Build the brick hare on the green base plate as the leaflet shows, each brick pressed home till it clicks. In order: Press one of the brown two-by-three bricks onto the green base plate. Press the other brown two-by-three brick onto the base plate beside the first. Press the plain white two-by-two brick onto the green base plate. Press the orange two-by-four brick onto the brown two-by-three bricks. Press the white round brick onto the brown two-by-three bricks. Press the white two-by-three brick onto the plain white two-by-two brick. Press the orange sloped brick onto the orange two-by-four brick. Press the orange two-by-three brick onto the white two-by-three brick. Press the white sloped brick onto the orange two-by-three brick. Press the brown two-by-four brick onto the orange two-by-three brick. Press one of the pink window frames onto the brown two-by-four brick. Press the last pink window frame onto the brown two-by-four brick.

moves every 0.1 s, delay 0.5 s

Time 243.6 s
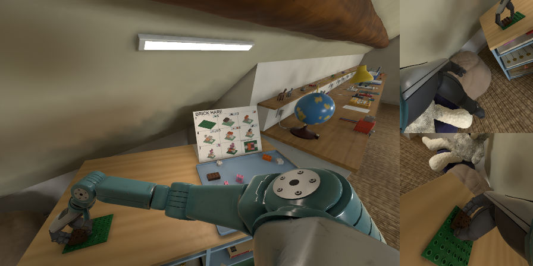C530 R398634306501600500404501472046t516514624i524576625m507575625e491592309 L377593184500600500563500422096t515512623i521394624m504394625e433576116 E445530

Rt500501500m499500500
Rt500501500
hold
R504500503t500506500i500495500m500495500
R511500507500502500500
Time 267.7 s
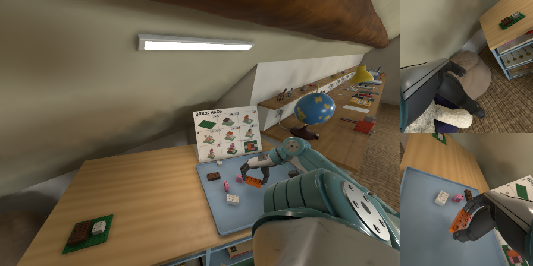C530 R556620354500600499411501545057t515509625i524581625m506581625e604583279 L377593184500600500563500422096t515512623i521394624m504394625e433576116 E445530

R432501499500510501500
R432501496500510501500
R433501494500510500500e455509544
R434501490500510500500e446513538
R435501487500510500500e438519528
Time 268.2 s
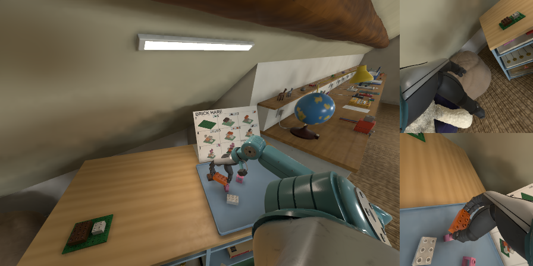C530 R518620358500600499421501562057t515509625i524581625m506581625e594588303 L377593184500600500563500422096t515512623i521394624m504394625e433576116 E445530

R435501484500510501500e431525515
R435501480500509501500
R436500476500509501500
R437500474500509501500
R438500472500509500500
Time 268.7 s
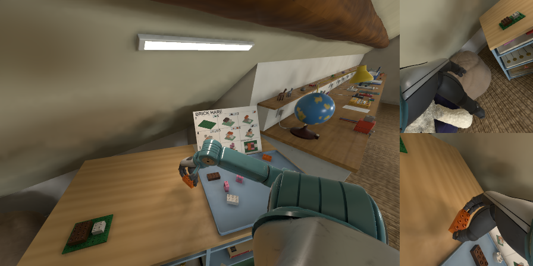C530 R483621353500600499434501575057t515509625i524581625m506581625e569593324 L377593184500600500563500422096t515512623i521394624m504394625e433576116 E445530

R439500470501509500500
R440500467501509501500
R441501466500509501500
R442501465500509501500
R443501465500509500500
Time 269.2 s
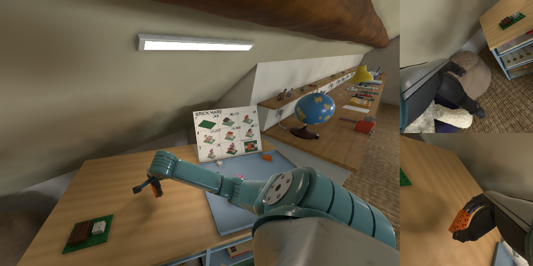C530 R453621343500600499446501584057t515509625i524581625m506581625e538602323 L377593184500600500563500422096t515512623i521394624m504394625e433576116 E445530

R445501464500509500500e447478469
R447502464500508501500e452470476
R457506471500506501500e462469483
R469511480500505501500e473473488
R483513489e486485494
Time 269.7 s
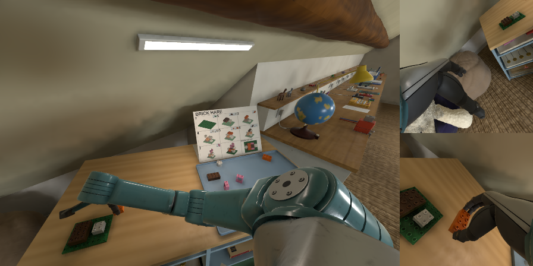C530 R422622325499600500461500592057t515509625i524581625m506581625e503601310 L377593184500600500563500422096t515512623i521394624m504394625e433576116 E445530

R493511496e495495499
R499507500e500500502
hold
hold
hold
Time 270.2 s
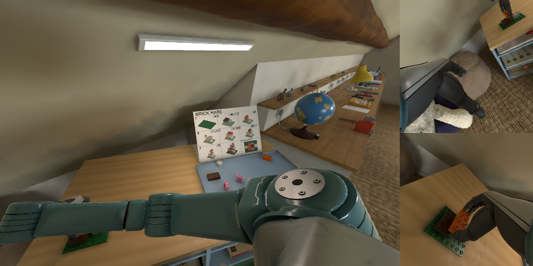C530 R400625311499600500473499596057t515509625i524581625m506581625e480587298 L377593184500600500563500422096t515512623i521394624m504394625e433576116 E445530

hold
R500503500500501499500
R499506501
R499505501e498496503
R500504501e499496505
R500502500499500500500
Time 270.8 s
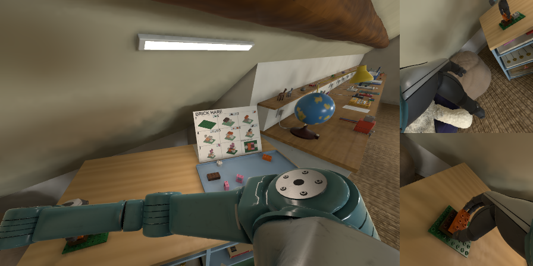C530 R400627310499600500473500596057t515509625i524581625m506581625e479586298 L377593184500600500562500422096t515512623i521394624m504394625e433576116 E445530

hold
hold
hold
hold
R500503500
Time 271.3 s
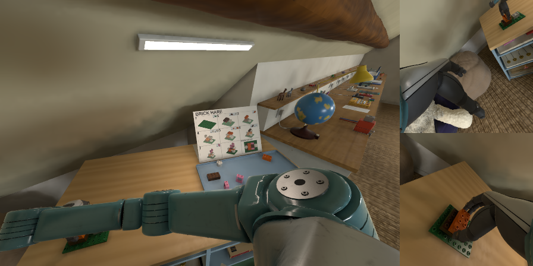C530 R399629311500600500474500596057t515509625i524581625m506581625e479585298 L377593184500600500562500422096t515512623i521394624m504394625e433576116 E445530

R500505500e500499502
R500510500e500499503
R501515500e500500502
R501518500e501501500
R501521500e501502499
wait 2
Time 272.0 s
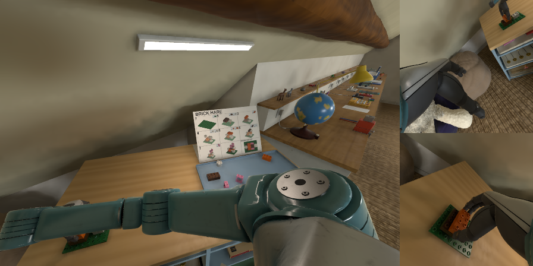C530 R399629311499600500474500596057t515509625i524581625m506581625e478584299 L377593184500600500563500422096t515512623i521394624m504394625e433576116 E445530

R501513500
R502508499e501500503
R501505499e500498505
R501502499e500497504
hold
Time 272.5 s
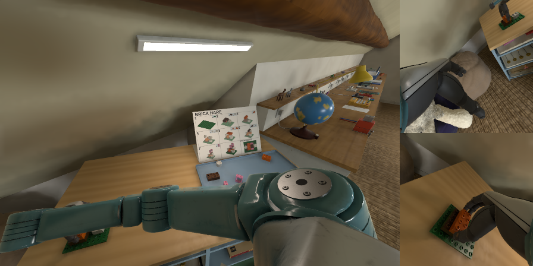C530 R398631311499600500474500596057t514508624i524580625m506580624e477583300 L376594185500600500562500422096t515512623i521394624m504394625e432576116 E445530

hold
hold
R500502499t502528496i499487498m500487497
R500501499t500510500i499495500m500495500e500497503
Rt500499500i500501500m500501500e499496504
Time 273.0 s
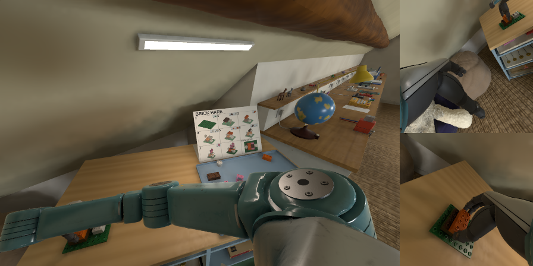C530 R399630311500600500474500596057t515508625i524580625m506580625e478581302 L377593184500600500563500422096t515512623i521394624m504394625e433576116 E445530

R500499500t500499500i500501500
R501492500t500499500i500502500m500502500e499492506
R500484500t500498500i500502500m500502500e498487510
R500478501t500496500i500507500m500507500e497486509
R500480500t500495500i500509500m500508500
R500487500t500498500i500507500
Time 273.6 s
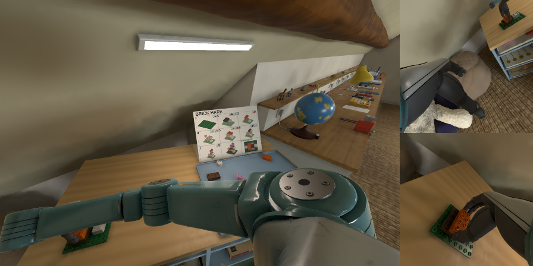C530 R399630310500600500474500596060t515506625i524581625m506581625e478580302 L377593184500600500563500422096t515512623i521394624m504394625e433576116 E445530

hold
hold
R500500500m500501500
Rt501501500
R504500502500499500500t501505500i500494500m500494500
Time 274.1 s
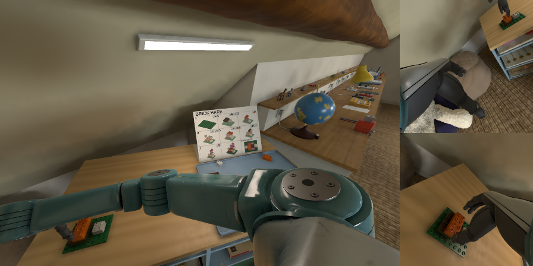C530 R399622310500600499473501596071t515502625i524588625m506588625e477575306 L377593184500600500562500422096t515512623i521394624m504394625e433576116 E445530

R511500507500496500500t500510500i500488500m500488500
R522500515500493500500t500511500i500488500m500488500
R535500524500489500500t500511500i500489500m500489500
R546501531500486500500t500509500i500495500m500495500e551510549
R552501534500484499500t500503500i500496500m500496500e559505550
R554501535500483499500t500503500e564500545
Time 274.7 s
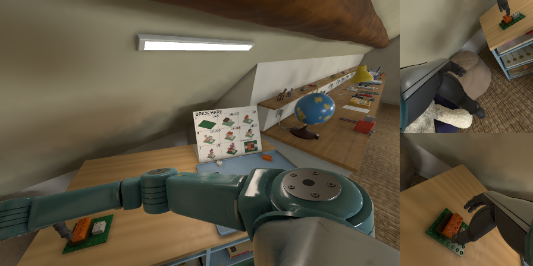C530 R400621311500600499473501596072t515503625i524590625m506590625e478575307 L377593184500600500563500422096t515512623i521394624m504394625e433576116 E445530

R554501535500483499500t500501500e568496539
R554500535500483500500t500508499i499495499m500496499e570489532
R553500535499483500500t500502500i500499500m500499500
R553499535499484500500i500501500m500501500
R554500535500484499500
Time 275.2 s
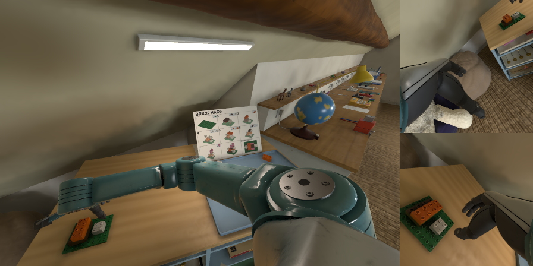C530 R419621323500600500454500589044t515517625i524576625m506576625e499580328 L377593184500600500562500422096t515512623i521394624m504394625e433576116 E445530

R554500536500483499500
R554500536500483500500t500499500
R554500536500484500500
R554500535499484500500
R553500535499483500500
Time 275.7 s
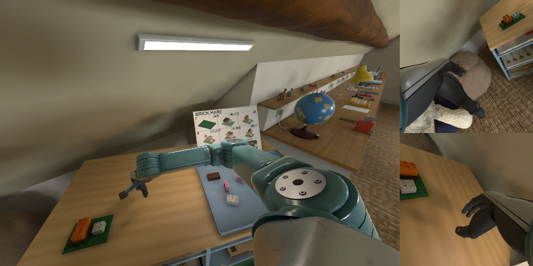C530 R446621341500600500429500571037t515521624i524573625m506573625e535574343 L377593184500600500562500422096t515512623i521394624m504394625e433576116 E445530

R552500535500483500500
R551501534500484500500
R549500533500485500500
R549500533500484500500
R551500533500483500500
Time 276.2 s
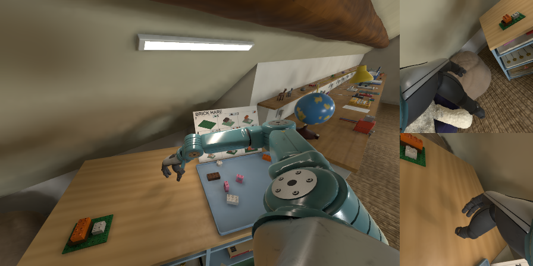C530 R475621360500600500411501546040t515519625i524574625m506574625e567556343 L377593184500600500562500422096t515512623i521394624m504394625e433576116 E445530

R551500534500483500500
R551500533500483500500
R546502531500484500500
R537507525500487500500
R526511517500491500500
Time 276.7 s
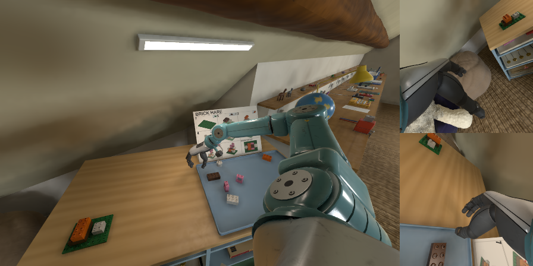C530 R501621378501600500402501520040t515519625i524574625m506575625e578544338 L377593184500600500562500422096t515512623i521394624m504394625e433576116 E445530

R514511509
R506509503501499499500
R501505501
R500502500
hold
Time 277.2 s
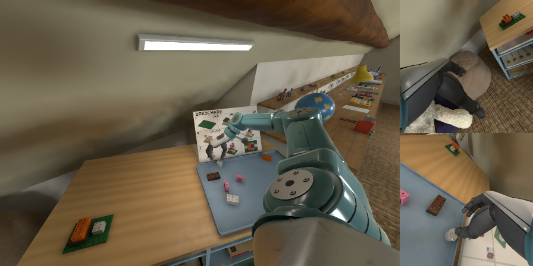C530 R526622394500600499400500492040t515519625i524574625m506575625e576548339 L377593184500600500562500422096t515512623i521394624m504394625e433576116 E445530

hold
hold
R500507500
R500514500
R500518500
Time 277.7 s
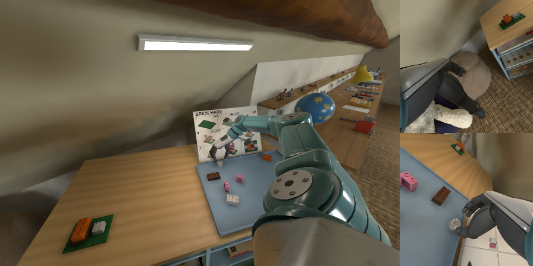C530 R529626396500600500401500488040t515519625i524574625m506575625e573552340 L377593184500600500563500422096t515512623i521394624m504394625e433576116 E445530

R500517500
R500514500
R500510500
R500505500
R500502500
hold
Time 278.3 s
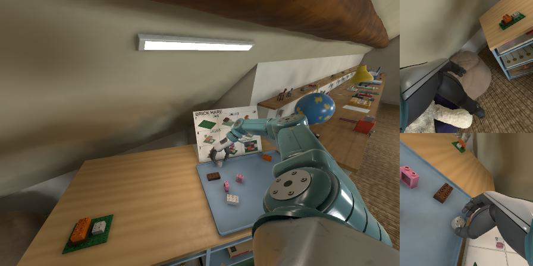C530 R529631396500600500401500489040t515519625i524574625m506575625e572554341 L377593184500600500562500422096t515512623i521394624m504394625e433576116 E445530

hold
Rt500503500i500498500m500498500
Rt500506500i500495500m500496500
Rm500496500
Rt500505500i500495500m500496500
Rt500505500i500495500m500496500
Rm500496500
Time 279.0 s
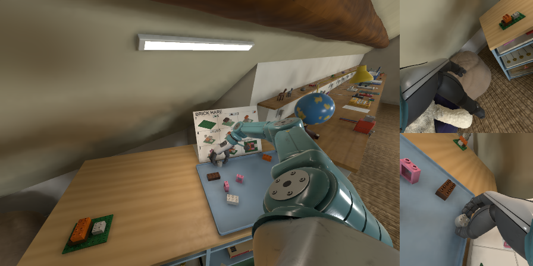C530 R529635396500600500401500489040t515519625i524574625m506574625e570557341 L377593184500600500563500422096t515512623i521394624m504394625e433576116 E445530

Rt500499500i500501500m500499500
Rt501512497i499495499m500496499
Rt502525492i498489497m500490496
Rt504534487i498483495m500485494
Rt503531487
Rt503531487i498482494m499483493
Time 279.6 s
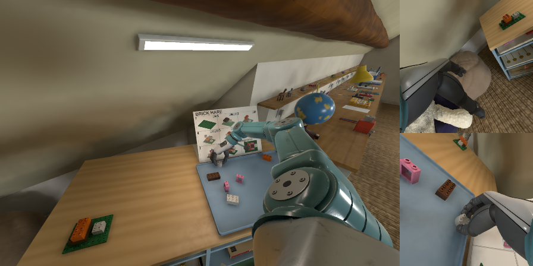C530 R529635396500600500401500489027t515526625i524568626m506569625e570557341 L377593184500600500563500422096t515512623i521394624m504394625e433576116 E445530

hold
hold
hold
R500494500
R500487500
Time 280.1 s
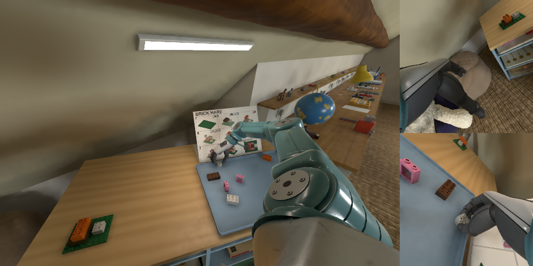C530 R529635396500600500401500489023t515529624i525567625m507568625e570557341 L377593184500600500563500422096t515512623i521394624m504394625e433576116 E445530

R499476500
R496469498500501500500
R486470493500504500500
R475477488500507500500
R461487481499510500500
R451494476499513501500
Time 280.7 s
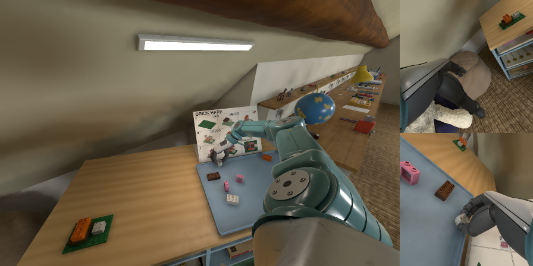C530 R529632396500600500401500489023t515529624i525567625m506568625e571555341 L377593184500600500563500422096t515512623i521394624m504394625e433576116 E445530

R445498473500515501500
R445500472500516500500
R447500473500515500500
R451500475500514501500
R463499482500511501500
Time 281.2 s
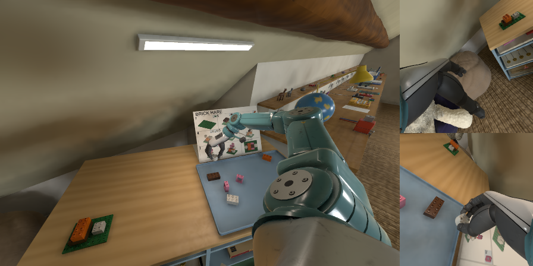C530 R520620392501600500400501498023t515529624i525567625m506568625e577546339 L377593184500600500563500422096t515512623i521394624m504394625e433576116 E445530

R476499489500507501500
R489500495
hold
hold
Rt505531487i496482494
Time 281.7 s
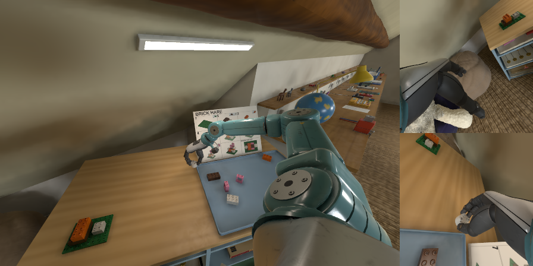C530 R492620378501600500403501523023t515529624i525567625m506568625e575549340 L377593184500600500563500422096t515512623i521394624m504394625e433576116 E445530

R500501500500501500500
hold
R500500500
hold
hold
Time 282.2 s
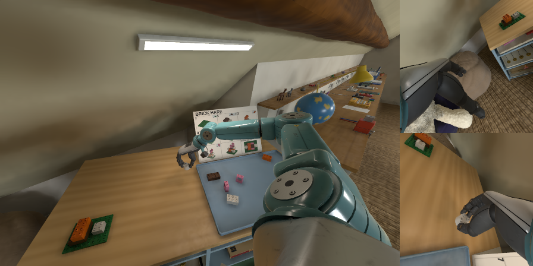C530 R486619375500600500404500529023t515529624i525567625m506568625e572551341 L377593184500600500562500422096t515512623i521394624m504394625e433576116 E445530

B500501500
B498509500
B496524500
Rt503531487 B495539500
B493549500
B493552500
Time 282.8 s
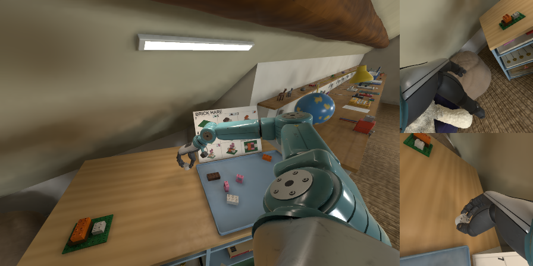C530 R486620375500600500405500530023t516529624i524567625m506568625e572551341 L377593184500600500563500422096t515512623i521394624m504394625e433576116 E445530

B493548500
B495537500
B497521500
hold
hold
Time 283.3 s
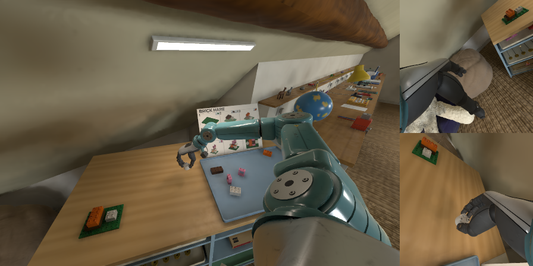C530 R486619375500600500405500530023t516529624i524567625m506568625e571551338 L377594184500600500563500422096t515512623i521394624m504394625e432576113 E445530

Rt502531487
hold
hold
hold
R492500496500502500500
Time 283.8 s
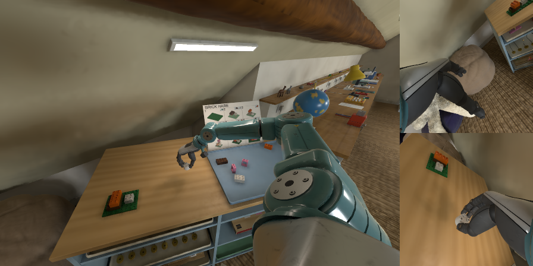C530 R486619375500600500405500530023t516529624i524567625m506568625e572551341 L377593184500600500562500422096t515512623i521394624m504394625e433576116 E445530

R482499491500505500500
R467499483500509500500
R455498478500512500500
R446497474500515500500
R443497472500516500500
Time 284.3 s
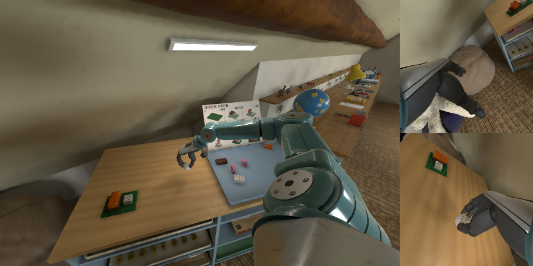C530 R486619375500600500405500530023t515529624i524567625m506568625e572551341 L377593184500600500562500422096t515512623i521394624m504394625e433576116 E445530

R441497472500517501500
R441497472501517501500
R442498471501517500500e434523494
R442498471500516500500
R442498471500516500500
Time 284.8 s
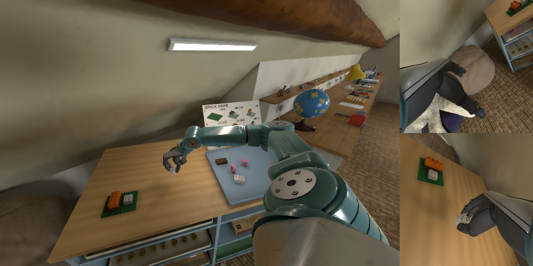C530 R468619366500600500411501546023t515529624i524567625m506568625e561561344 L377593184500600500563500422096t515512623i521394624m504394625e433576116 E445530

R442499471500516501500
R443500471501516501500
R446502473501514500500
R456506478500511500500
R468511484500508500500e465496474
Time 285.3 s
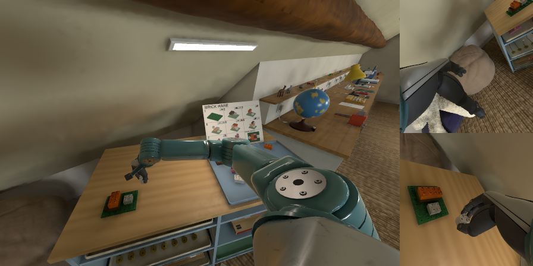C530 R437617351500600500429500570023t515529624i524567625m506568625e528575342 L377593184500600500563500422096t515512623i521394624m504394625e433576116 E445530

R483512492501505501500
R494510497
R499506499t502530488
hold
hold
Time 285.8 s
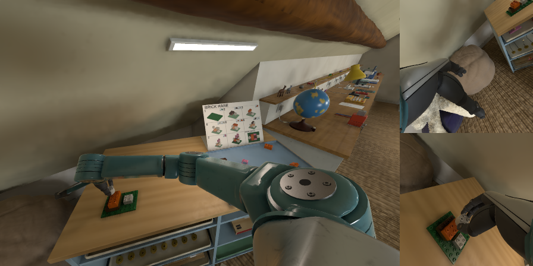C530 R410618337500600500450500586023t515529624i524567625m506568625e495577326 L377593184500600500563500422096t515512623i521394624m504394625e433576116 E445530

hold
hold
hold
R500507501499501499500
R499513501
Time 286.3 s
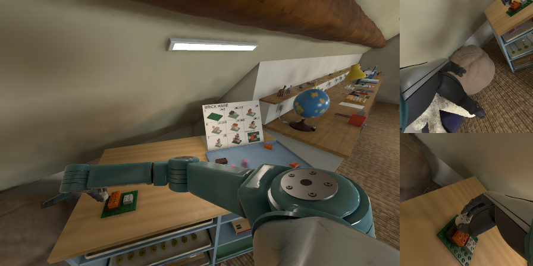C530 R405622335499600501454499589023t515529624i524567625m506568625e490577322 L377593184500600500562500422096t515512623i521394624m504394625e433576116 E445530

R499514500
R500511500
R501508500
R501505500
R501504500
R501503501
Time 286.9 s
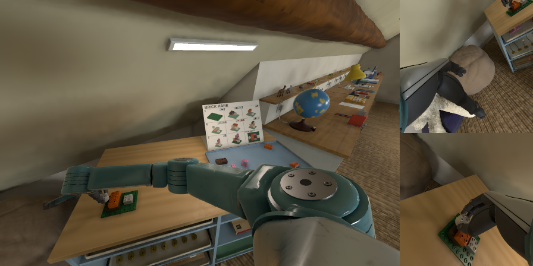C530 R405625335500600500454500589023t515529624i524567625m506568625e490578321 L377593184500600500563500422096t515512623i521394624m504394625e433576116 E445530

hold
hold
R500501500
hold
hold
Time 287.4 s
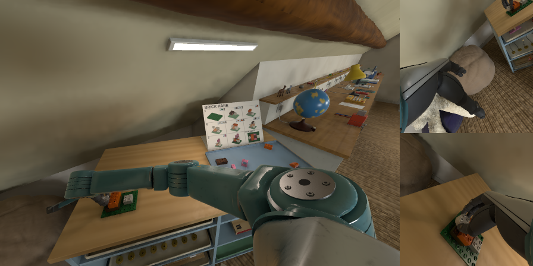C530 R405629335500600500454500589023t514529624i524567625m506568625e490580320 L377593184500600500563500422096t515512623i521394624m504394625e433576116 E445530

hold
R501502500
R501504500500501501500
R501505500499501503500
R502506501498500505500
R502507501498500505500
R502507500499500503500
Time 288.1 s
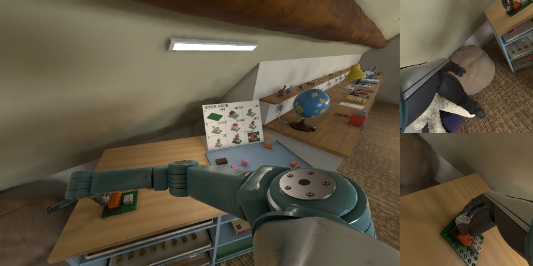C530 R405629335500600500454500589023t514529624i524567625m506568625e490580320 L377593184500600500563500422096t515512623i521394624m504394625e433576116 E445530

hold
hold
R501505500500500498500
R500503500501500496500
R499502500501500494500
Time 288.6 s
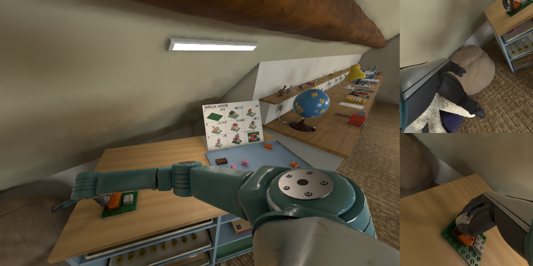C530 R405630335494600498455499589023t514529624i524566625m506567625e493582322 L377593184500600500562500422096t515512623i521394624m504394625e433576116 E445530

R499501499501500494500
hold
hold
hold
R500501500t502516495i499491498m500491497
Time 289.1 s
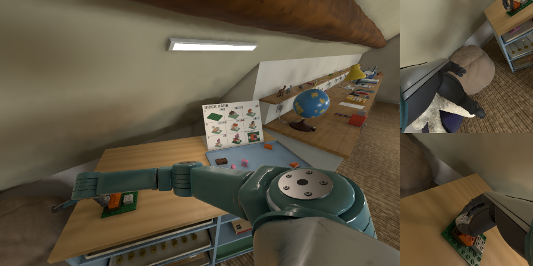C530 R405630335496600499455499589023t514529624i524566625m506567625e491581321 L377593184500600500563500422096t515512623i521394624m504394625e433576116 E445530

Rt500499500i500499500m500499500
R500500500i500501500m500501500
R500498500t500499500i500502500m500502500
R500493500t500499500i500502500m500502500
R502487501t500498500i500503500m500502500
R511481505500501500500t500490500i500508500m500508500
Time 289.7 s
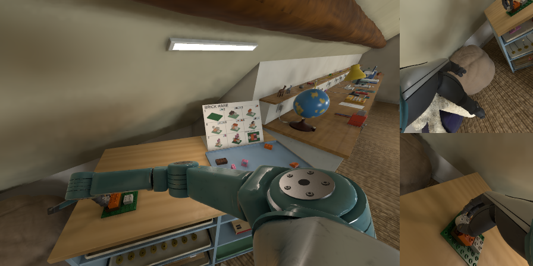C530 R405630335500600500455500589024t514528624i524566625m506568625e490580320 L377593184500600500562500422096t515512623i521394624m504394625e433576116 E445530

R523480511500503500500t501490500i500508500m500508500e518495520
R539485518500506500500t501493500m501505500e531499526
R551493523500507500500e543503528
R559499525500508499500e550506527
R562500526500509499500e553503524
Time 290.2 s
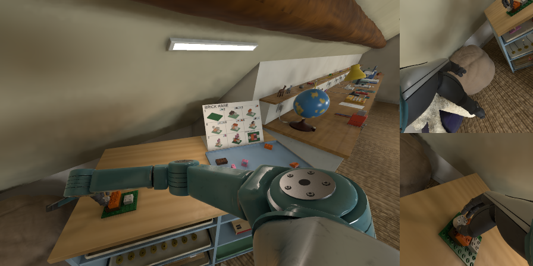C530 R406626335500600500455500589031t514525624i524570625m506571625e490580321 L377593184500600500563500422096t515512623i521394624m504394625e433576116 E445530

R563501525499509499500e555500521
R563500524499509500500
R563501523500509500500
R564500522500509499500
R565500519500508499500
